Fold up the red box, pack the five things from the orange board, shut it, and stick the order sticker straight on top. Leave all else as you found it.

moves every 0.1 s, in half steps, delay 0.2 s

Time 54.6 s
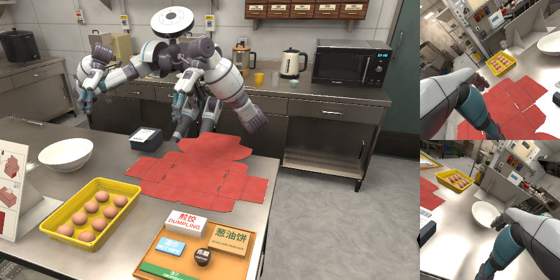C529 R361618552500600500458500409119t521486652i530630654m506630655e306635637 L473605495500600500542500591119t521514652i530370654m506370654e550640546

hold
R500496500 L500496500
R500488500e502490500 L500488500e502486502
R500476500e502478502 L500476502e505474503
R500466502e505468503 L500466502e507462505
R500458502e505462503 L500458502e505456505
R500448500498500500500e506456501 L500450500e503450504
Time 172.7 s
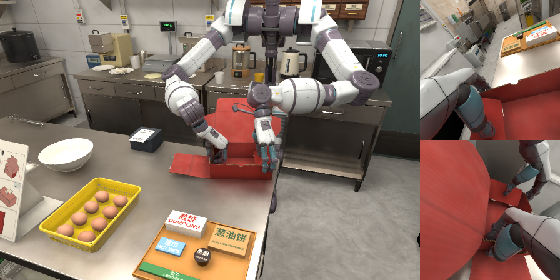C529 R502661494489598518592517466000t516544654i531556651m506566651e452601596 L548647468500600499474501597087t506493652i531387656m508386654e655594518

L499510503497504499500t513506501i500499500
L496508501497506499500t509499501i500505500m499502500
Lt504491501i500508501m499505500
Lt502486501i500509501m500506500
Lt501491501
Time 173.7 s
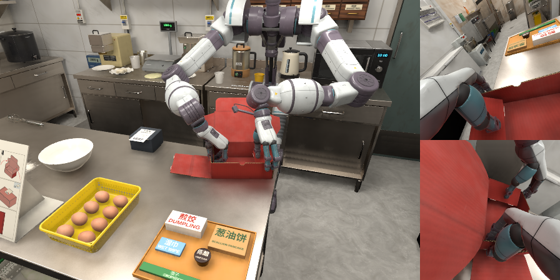C529 R502661494489598518593517466000t515544654i531556650m506567651e452601596 L549648470501600497471504596075t522487655i530393656m506391655e655595519

L510506492500490500500t499512499i500492499m500492500
L515506495502474499500t499506499i500499500m500497500
L518506496502468499500t499507499i500497500m500496500
L516506497500466500500t499505499e480510503
L515506501499466498500t499508499i500494500m500495500
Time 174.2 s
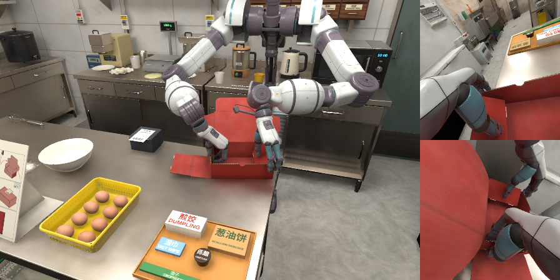C529 R502661494489598518593517466000t515544654i531556650m506567651e452601596 L551648469501600496468504595088t522495654i530387655m506387654e655596519

L512504511501470497500t500504500i500499500m500499500
L508506525501476497500t500505500i500497500m500497500
L503506535501482497500t500501500i500501500m500501500
L499506528t500499500
L496504514499500498500t500497501m500502500
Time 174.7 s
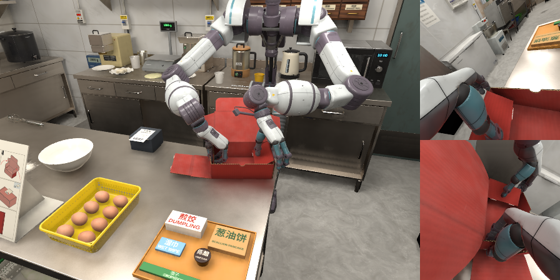C529 R502661494489598518593517466000t515544654i531556650m506567651e452601596 L555647472501600497441503580100t521504653i530384655m506383654e651600521

L495506504499506498500t500497501i500499500m500501500
L494506500502508499500t500493501i500503500m500502500
L495506497502506499500t500487501i500507501m500504500
Lt500480501i500512501m500506500
L497506497
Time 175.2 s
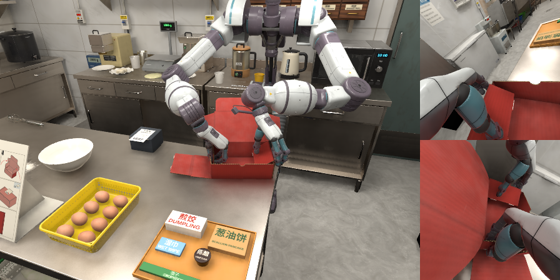C529 R502661494489598518593517466000t515544654i531556650m506567651e452601596 L555648477502600497440503580097t522501654i530384655m506385654e650602522

Lt499490500i500508500m500504500
Lt499498499m500503500
Lt499501499m500503500
Lt499502499m500503500
Lm500503500
